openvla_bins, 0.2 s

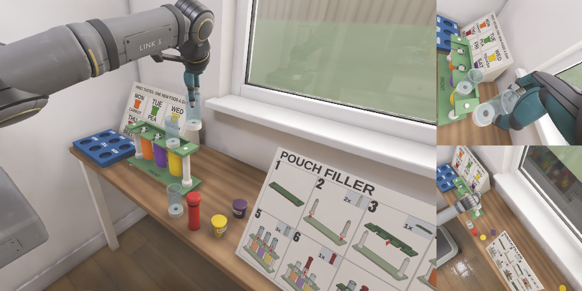R -69 -125 588, -4 86 51, -3 -51 86, 37, tips 12 12 104, 18 63 105, 4 62 106. Base. Camera 532, 4 -86 -51

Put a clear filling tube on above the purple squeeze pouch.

102 103 137 129 108 115 72 128 128 128 128 128 128 128 128 128 128 128 128
